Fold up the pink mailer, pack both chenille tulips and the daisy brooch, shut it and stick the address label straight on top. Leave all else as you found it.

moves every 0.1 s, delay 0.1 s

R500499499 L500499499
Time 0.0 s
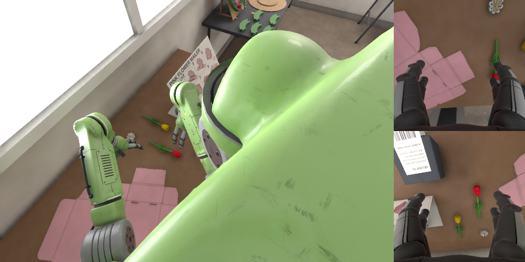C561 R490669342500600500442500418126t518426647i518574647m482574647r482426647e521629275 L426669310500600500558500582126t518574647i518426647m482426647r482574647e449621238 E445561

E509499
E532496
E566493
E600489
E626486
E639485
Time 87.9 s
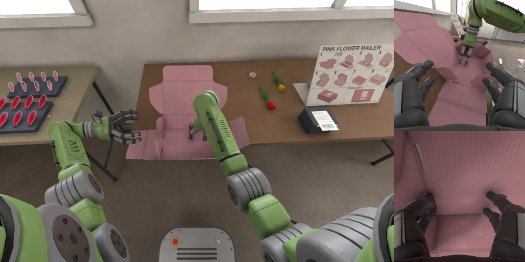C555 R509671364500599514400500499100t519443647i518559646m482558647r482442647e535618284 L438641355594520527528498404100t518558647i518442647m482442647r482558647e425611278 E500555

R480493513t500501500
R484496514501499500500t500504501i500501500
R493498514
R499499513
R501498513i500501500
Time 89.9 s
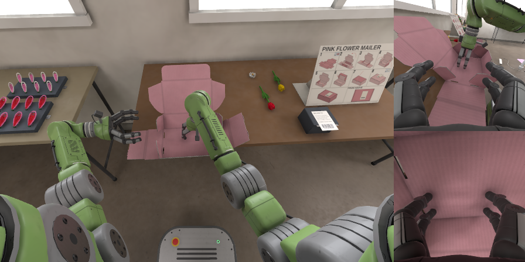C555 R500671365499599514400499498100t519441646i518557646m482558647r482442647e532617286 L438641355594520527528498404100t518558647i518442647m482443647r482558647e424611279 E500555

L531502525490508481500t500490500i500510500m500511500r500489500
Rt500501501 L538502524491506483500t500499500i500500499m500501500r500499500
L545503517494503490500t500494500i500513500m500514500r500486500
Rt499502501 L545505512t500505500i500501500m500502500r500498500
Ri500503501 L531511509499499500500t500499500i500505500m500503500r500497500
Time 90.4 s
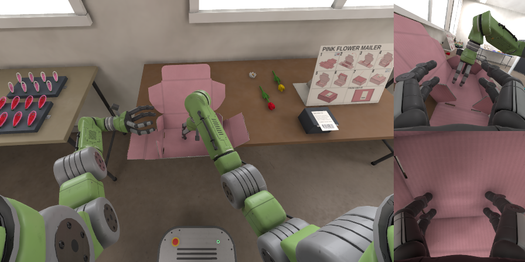C555 R501671364499599514400499498100t519441647i518557647m482558647r482442647e532617285 L454641365599497515514478403084t518549647i518449647m482451647r482549647e424609295 E500555

L513515507499499500500t500499500
L503512499500500500500t500490500i500515499m500514499r500486499
Ri500502500 L501505489502500501500t500477498i500534494m500534493r500466493
L502503480502500501500t500469494i500544487m500544487r500456487
Rt500502500i500503500 L502502477501501500500t500506500i500488501m500486501r500513501
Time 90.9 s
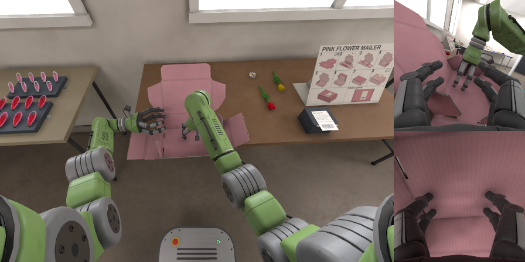C555 R500670364499599514400499498100t518442647i518557647m482558647r482442647e532617286 L462645367599496515513478403067t518543647i518460647m482460647r482539647e428612295 E500555

L502501478m500467504
Ri500503500 L501501479498502500500i500467506m500455505
L501503478496502500500m500469498
L502506479495502499500m500480497
L502508483501502499500t500501500m500489498
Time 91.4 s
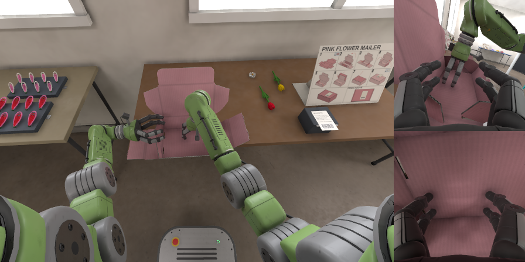C555 R500671365499599514400499498100t518442647i518558647m482558647r482442647e531617286 L462646356599498513513479403073t518545647i518456647m482448647r482544647e430614285 E500555

L502509489507501500500t500497500i500503500m500496499r500498499
L501507495506500500500t500496500i500504500m500510501r500496500
Rt500501500 L501505499502500500500t500495500i500505500m500514501r500495500
Lt500496500i500505500m500514501r500495500
Ri500503500 L500502501t500496500i500505500m500513500r500495500
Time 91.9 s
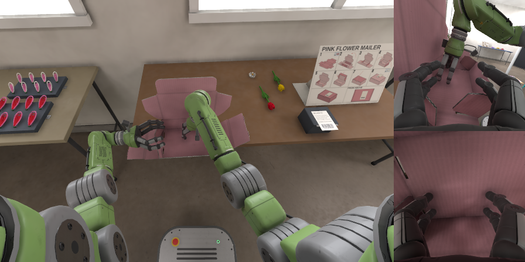C555 R500671365499599514400499498100t518442647i518558647m482558647r482442647e531617286 L462648351599497513512485402069t518542647i518457647m482446646r482543647e432616282 E500555

L500501501t500496500i500505500m500512500r500495500
L500501501i500506500m500505500r500494500
L500501501t500486497i500521495m500519497r500478495
L500501501500500500500t500477494i500532490m500529492r500467490
L501501501501500500500t500468489i500542482m500542484r500457482
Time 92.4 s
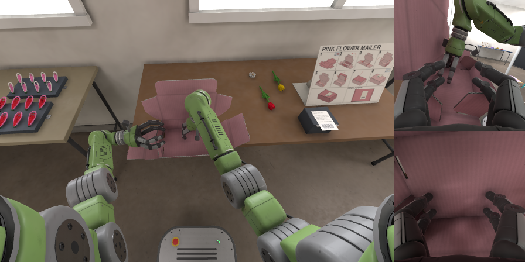C555 R500671365499599514400499498100t519442646i518558647m482558647r482442647e532617286 L462649351599497512512485402051t518534646i518468646m482464646r482532646e431616283 E500555

Rt500501501 L501501502t500471489i500536483m500537483r500464482
L500501502501500500500t500511505i500481508m500485507r500520508
L500502502t500514508i500477512m500479511r500527512
L500502502501500500500t500514506m500475510r500531511
L501503502t500502502i500493503m500487505r500511504
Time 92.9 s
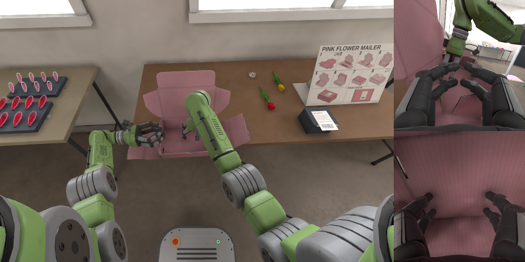C555 R500671365499599514400500498100t519442647i518558647m482558647r482442647e531617286 L462649352599497512512487402018t518519645i518486643m482486644r482516644e431616284 E500555

L501504502t500497500i500500501m500494502r500500501
L501505502500501499500t500519502i500503500m500502500r500495499
L501505502501501499500t500529500i500504500m500503499r500491499
L502505502t500521499i500505500m500505499r500491499
L502504502501500500500t500502498i500505500
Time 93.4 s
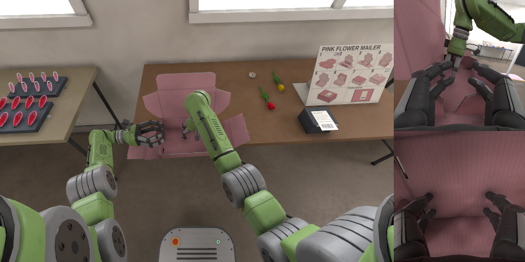C555 R500671365499599514400500498100t518442647i518558647m482558647r482442647e531617286 L462650353599497512512489401042t518538649i518480647m482483647r482525648e430616285 E500555

L501504502502500500500t500490499i500505500m500503500r500493499
L501505502503501500500t500488500i500505500r500494500
L501505501504501500500t500495500i500505500m500502501r500494500
L502505501505500500500t500495500i500505500m500502501r500494500
L501505501505500500500t500495500i500505500m500502502r500494500
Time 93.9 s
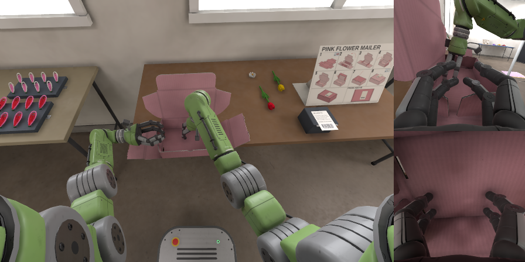C555 R500671365499599514400500498100t518442647i518558647m482558647r482442647e531617286 L462650354599497512512494401032t518535647i518487647m482492645r482515647e430617286 E500555

Rt499501500 Li500505500m500503501r500494500
Lt500495500i500505500m500501501r500494500
Lt500495500i500505500r500494499
Lt500495500
Lt500495500
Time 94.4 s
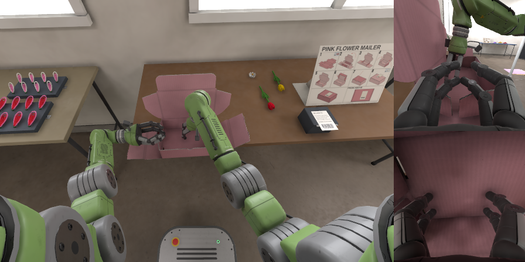C555 R500671365499599514400499498100t518442646i518558647m482558647r482442647e531617286 L461651355599497512512498401019t518528647i518494647m482496647r482509648e430617286 E500555

Lt500495500
Lt500495500
Rt500501501 Lt500495500
Lt500494500
Lt500494500
